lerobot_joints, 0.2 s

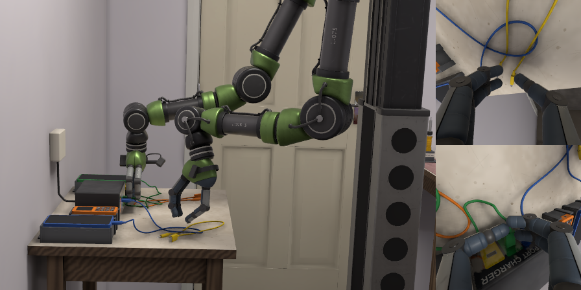R joints -5 18 61 -10 -80 -83, 558 -129 855, -1 50 -87, 0 87 50, 1, tips 0 -7 129, 12 6 130, -12 15 131. L joints -27 -4 93 -11 -112 -2, 414 94 881, 34 0 -94, -81 51 -29, 17, tips 0 18 146, 12 -16 146, -12 -16 147. Torso joints 788. Base. Camera 393 1727 1347, -4 -98 -17, -100 3 3
{"right_j1.pos": -4.9, "right_j2.pos": 18.0, "right_j3.pos": 61.1, "right_j4.pos": -10.1, "right_j5.pos": -80.5, "right_j6.pos": -83.3, "right_grip.pos": 1, "right_thumb_x.pos": 0.0, "right_thumb_y.pos": -7.4, "right_thumb_z.pos": 129.3, "right_index_x.pos": 11.5, "right_index_y.pos": 5.7, "right_index_z.pos": 129.8, "right_middle_x.pos": -11.5, "right_middle_y.pos": 15.1, "right_middle_z.pos": 130.6, "left_j1.pos": -27.2, "left_j2.pos": -3.8, "left_j3.pos": 93.2, "left_j4.pos": -10.5, "left_j5.pos": -111.9, "left_j6.pos": -1.8, "left_grip.pos": 13, "left_thumb_x.pos": 0.0, "left_thumb_y.pos": 17.6, "left_thumb_z.pos": 145.6, "left_index_x.pos": 11.5, "left_index_y.pos": -16.3, "left_index_z.pos": 146.5, "left_middle_x.pos": -11.5, "left_middle_y.pos": -16.3, "left_middle_z.pos": 146.7, "t1.pos": 787.5, "forward.pos": 0.0, "left.pos": 0.0, "turn_left.pos": 0.0}

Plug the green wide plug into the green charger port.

{"right_j1.pos": -4.9, "right_j2.pos": 20.3, "right_j3.pos": 58.3, "right_j4.pos": -10.2, "right_j5.pos": -79.7, "right_j6.pos": -83.2, "right_grip.pos": 0, "right_thumb_x.pos": 0.0, "right_thumb_y.pos": -3.5, "right_thumb_z.pos": 127.1, "right_index_x.pos": 11.5, "right_index_y.pos": 4.1, "right_index_z.pos": 128.8, "right_middle_x.pos": -11.5, "right_middle_y.pos": 11.3, "right_middle_z.pos": 129.3, "left_j1.pos": -27.0, "left_j2.pos": -3.5, "left_j3.pos": 92.8, "left_j4.pos": -10.5, "left_j5.pos": -111.8, "left_j6.pos": -2.0, "left_grip.pos": 13, "left_thumb_x.pos": 0.0, "left_thumb_y.pos": 17.2, "left_thumb_z.pos": 145.5, "left_index_x.pos": 11.5, "left_index_y.pos": -16.4, "left_index_z.pos": 146.4, "left_middle_x.pos": -11.5, "left_middle_y.pos": -16.4, "left_middle_z.pos": 146.7, "t1.pos": 787.5, "forward.pos": -0.1, "left.pos": 0.0, "turn_left.pos": 0.0}
